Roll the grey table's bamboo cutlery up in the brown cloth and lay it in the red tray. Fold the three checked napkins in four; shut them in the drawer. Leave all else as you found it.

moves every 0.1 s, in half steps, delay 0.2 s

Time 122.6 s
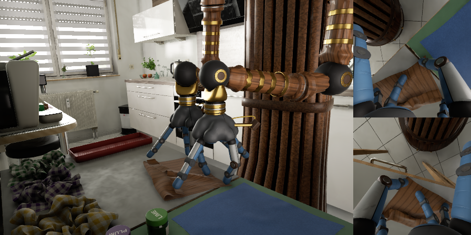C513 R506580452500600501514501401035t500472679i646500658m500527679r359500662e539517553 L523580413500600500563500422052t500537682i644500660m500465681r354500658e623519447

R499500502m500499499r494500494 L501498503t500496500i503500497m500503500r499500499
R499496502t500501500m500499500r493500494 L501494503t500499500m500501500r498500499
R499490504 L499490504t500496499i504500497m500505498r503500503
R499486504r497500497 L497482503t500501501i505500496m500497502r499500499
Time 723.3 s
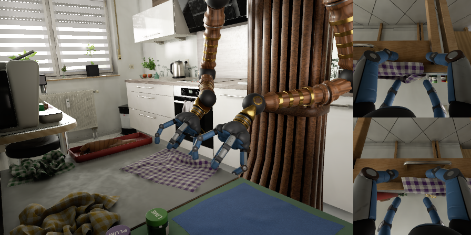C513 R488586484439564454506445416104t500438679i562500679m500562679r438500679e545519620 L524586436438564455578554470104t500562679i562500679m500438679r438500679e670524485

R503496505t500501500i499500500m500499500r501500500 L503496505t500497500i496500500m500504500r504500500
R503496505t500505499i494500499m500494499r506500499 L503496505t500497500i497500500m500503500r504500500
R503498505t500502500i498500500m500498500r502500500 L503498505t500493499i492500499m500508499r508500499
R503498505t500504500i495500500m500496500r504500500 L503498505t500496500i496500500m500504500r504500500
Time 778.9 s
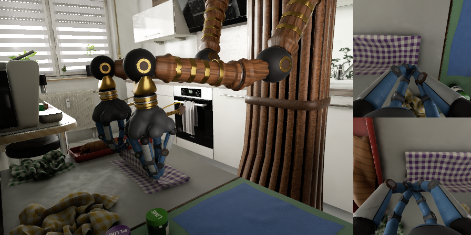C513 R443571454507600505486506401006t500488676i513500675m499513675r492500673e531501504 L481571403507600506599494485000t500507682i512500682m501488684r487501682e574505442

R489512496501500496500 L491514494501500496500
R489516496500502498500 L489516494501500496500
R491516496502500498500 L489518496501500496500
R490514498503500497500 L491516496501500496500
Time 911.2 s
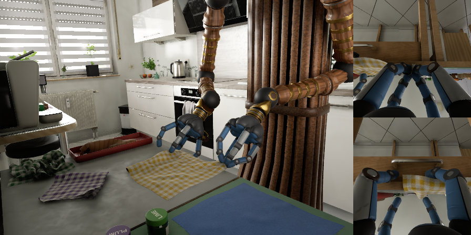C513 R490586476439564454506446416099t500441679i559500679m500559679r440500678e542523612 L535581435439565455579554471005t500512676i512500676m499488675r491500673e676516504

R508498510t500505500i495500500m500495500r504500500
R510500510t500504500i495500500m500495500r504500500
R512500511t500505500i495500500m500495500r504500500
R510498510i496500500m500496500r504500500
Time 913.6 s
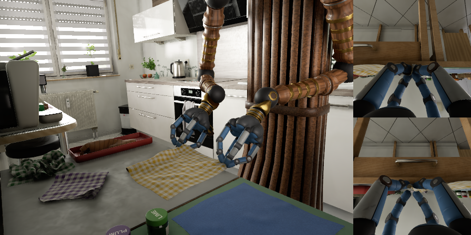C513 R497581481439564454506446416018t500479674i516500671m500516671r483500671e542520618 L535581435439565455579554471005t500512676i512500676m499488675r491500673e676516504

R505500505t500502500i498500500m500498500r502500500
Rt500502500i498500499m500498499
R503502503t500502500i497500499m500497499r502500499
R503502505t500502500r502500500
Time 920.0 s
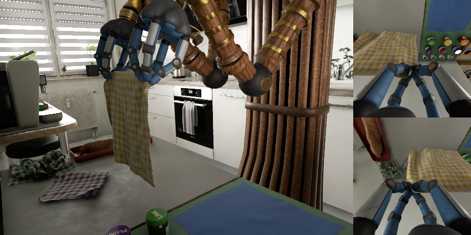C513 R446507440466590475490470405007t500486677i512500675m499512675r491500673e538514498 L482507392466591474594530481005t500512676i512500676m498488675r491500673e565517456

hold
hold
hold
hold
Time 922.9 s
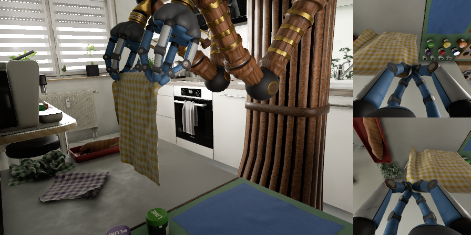C513 R452508444463589473492468406007t500486677i512500675m499512675r491500673e542519506 L488508396463589473593532480005t500512676i512499676m499488675r491500673e573522458

R538512531497500503500e519518535 L537510530497500505500
R538512531497500505500e516520542 L538510531497500503500
R536512532 L538510533498500502500
R537510530 L537510530498500502500
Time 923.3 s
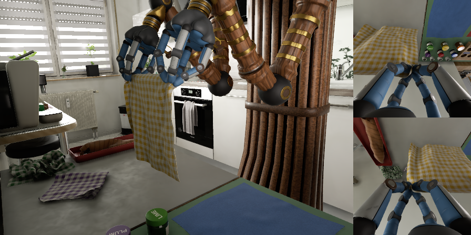C513 R461510451459586470493465407007t500486677i512500675m499512675r491500673e547525517 L497510402459586470591536480005t500512676i512500676m499488675r491500673e585527461

R538510531 L537510530500500500500
R538510531 L538510531
R537510530 L538510531
R535510530501498496500 L535510528501500496500
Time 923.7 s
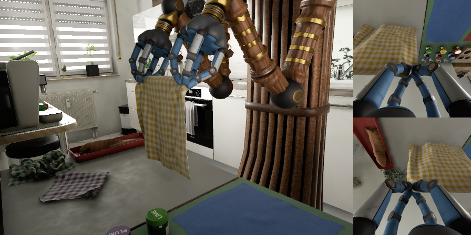C513 R469512457458585470494464407007t500486677i512500675m499512675r491499673e549530529 L505512409457585469590538479005t500512676i512500676m499488675r491501673e596531462

R526508524 L526506522e510502508
R515506515 L515504515e501500513
R512506511 L512504513e498500512
R512504511 L512504511e495500513
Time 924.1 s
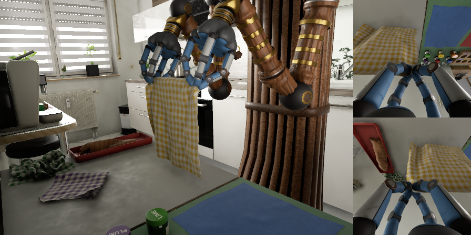C513 R477514463459586470494464407007t500486677i512500675m499512675r491499673e549533539 L513514414459586470591536479004t500512676i512499676m499488675r491501673e604533465

R514504511e510498490 L512504513e495500515
R512504513e513498488 L512504513e496498518
R514504513502500498500e513498488 L514504513500500498500e496498520
R514504513e515496487 L514504513e496498520
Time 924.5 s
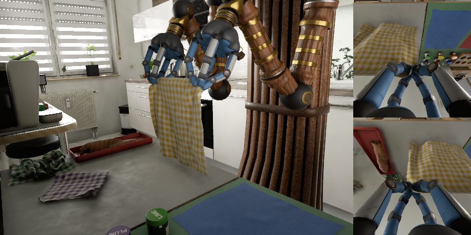C513 R479515464459586470494464407007t500486677i512500675m499512675r491499673e550533541 L515515416459586470591536479004t500512676i512500676m499488675r491501673e605534467

R512506513e519498486 L514504513e495498522
R514506513e524498485 L514504513e495500522
R516504514e526498485 L514504513500498498500e495498523
R516504514e526496483 L514504513e495498523
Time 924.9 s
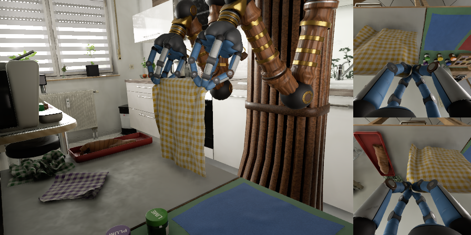C513 R482515466460587470494465407007t500486677i512500675m499512675r491499673e552533543 L518515418459586470591536479004t500512676i512500676m499488675r491501673e608534470

R512506513e525496481 L512504513e495498522
Re521496478 L508504510e492498517
Le489498514
R501504504
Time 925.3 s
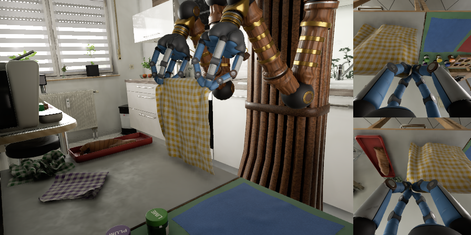C513 R485516468460587470494465406007t500486677i512500675m499512675r491499673e555534545 L520516420460587470591535480004t500512676i512500676m498488675r491501673e610534473

hold
hold
hold
R503504505 L503504505
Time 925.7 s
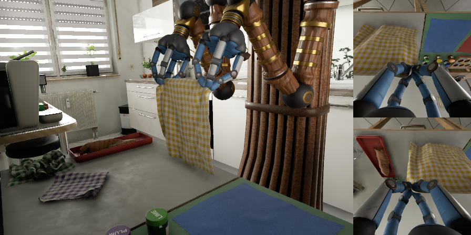C513 R485516468460587471494465406007t500486677i512500675m499512675r491499673e555534545 L521516420460587470591535480004t500512676i512500676m498488675r491501673e609534473

hold
R503504507
hold
hold
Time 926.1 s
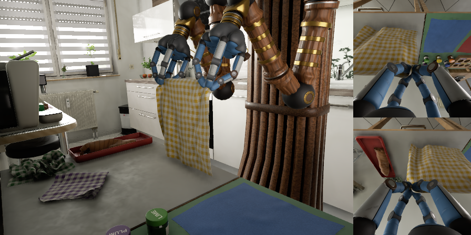C513 R485516468460587471494465406007t500486677i512500675m499512675r491499673e555534545 L521516420460587470592535480004t500512676i512500676m498488675r491501673e610534472

hold
hold
hold
hold
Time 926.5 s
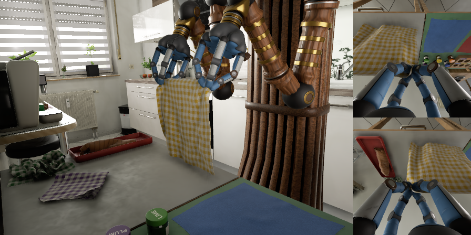C513 R485516469460587471494465406007t500486677i512500675m499512675r491499673e555534546 L521516420460587470591535480004t500512676i512500676m499488675r491501673e610534472

hold
hold
hold
R501504504
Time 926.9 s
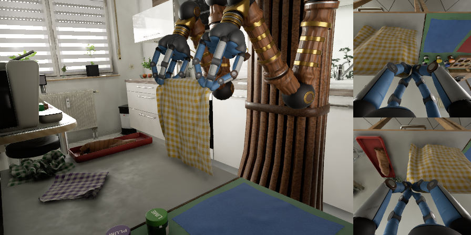C513 R485516469460587471494465406007t500486677i512500675m499512675r491499673e555534546 L521516420460587470591535480004t500512676i512500676m499488675r491501673e610534472

R498506502500500498500 L497506503
R494510499 L494510499502502498500
R489514494501502496500 L489514494503502497500
R484520490503502495500 L483518492503500497500
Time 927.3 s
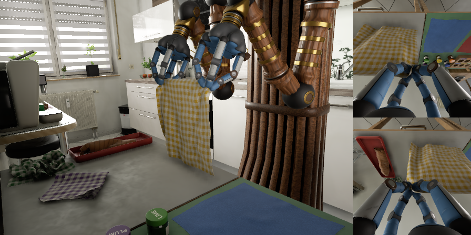C513 R485516468460587471494466406007t500486677i512500675m499512675r491499673e555534545 L520516420460587470591535480004t500512676i512500676m498488675r491501673e610534472

R480522488503500495500 L480522490503500495500e448486542
R478524487503500495500 L478522487504500493500
R476526487504502493500 L476524487504500493500
R478526487506502493500 L478526487504500493500
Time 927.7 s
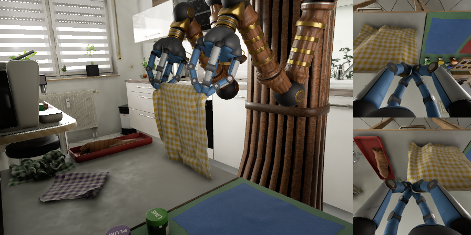C513 R480520465464589473492468406007t500486677i512500675m499512675r491499673e559532535 L516521417464589474593532480005t500512676i512500676m498488675r491501673e600531482

R479526485506500493500 L478526487506500493500
R479526485506500493500e509478439 L478524487505500495500
R478526487505500495500e506478442 L479526485504498493500
R478526487503500495500 L479526485504498493500
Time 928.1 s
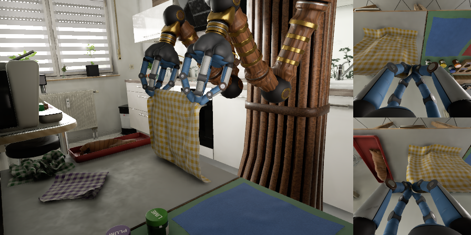C513 R475526461470593477489473404007t500486677i512500675m499512675r491499673e561528525 L511526413469593478594527481005t500512676i512500676m498488675r491500673e591528485

R476526487504500493500 L476524487503500495500
R478524487506500493500 L476524487503500495500
R479524485505500495500 L476524487503500495500e458484487
R479526485503500495500 L479524485503500495500e467490473
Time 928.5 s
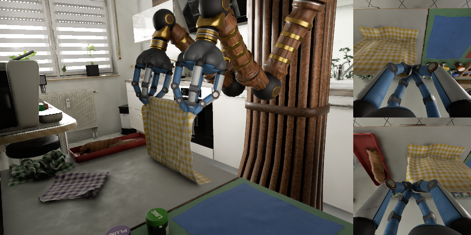C513 R470532458475595481488478403007t500486677i512500675m499512676r491500673e560525516 L506532409474595481596523483005t500512676i512499676m498488675r491500673e583525486

R479526485503500495500 L479524485503500495500e472492468
R476524487503500497500 L478524487503500495500e469488473
R477524485503500497500 L476524487505500497500e469488475
R478526487503500495500 L476524487505500497500e472490469
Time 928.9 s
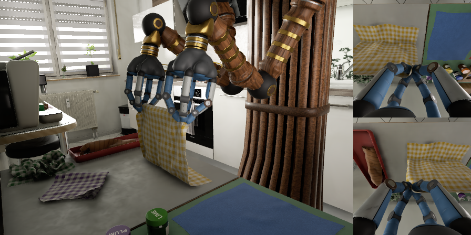C513 R466537454479597484487481403007t500486677i512500675m499512676r491500673e559523511 L501537406479596484597519483005t500512676i512499676m498488675r491500673e579524482

R476524487503500495500 L479524485503500495500e473490466
R477524485503500497500 L479524485503500497500e469486471
R481522486503500497500 L478522487503500497500e470486475
R484518490503500497500 L482516490e472486478
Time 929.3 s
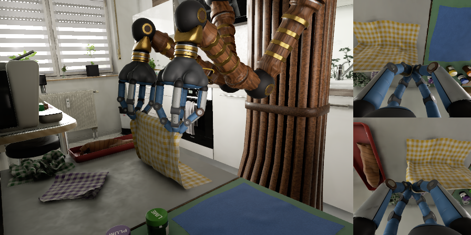C513 R460542450483598487486485402007t500486677i512500675m499512676r491500673e555519505 L496542402483598488598515484005t500512676i512499676m498488675r491500673e575523476

R487514493 L487512493500500498500e478490479
R492510498500502500500 L492508498e482492480
R498504502 L498506500500500500500e485492485
R500502502500500500500 Le486492489
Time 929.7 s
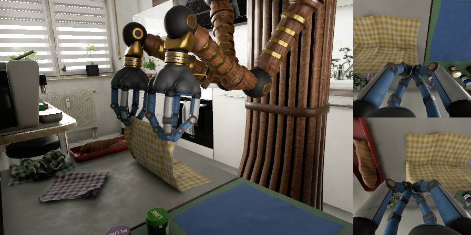C513 R456546447486598489486488402007t500486677i512500675m499512676r491500673e553517501 L492546399485598490598513484005t500512676i512499676m498488675r491500673e572521473

hold
hold
R501500504 L502500502500500500500
hold
